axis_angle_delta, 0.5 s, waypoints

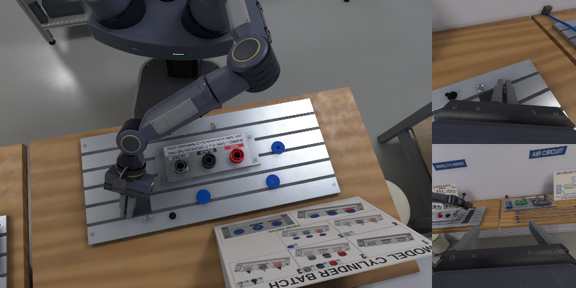R 237 -498 274, 91 30 -30, 31 -95 -2, 110. L 684 -6 31, 71 -10 -70, -15 -99 0, 6. Base. Camera 759 202 876, -32 1 -95, -10 99 4

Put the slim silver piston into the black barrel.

right position: 0.0 0.0 0.0; rotation: -0.66 -0.75 -0.01 0.1
left position: -1.3 1.6 4.4; rotation: 0.04 0.87 0.48 2.1; gripper: 0.0
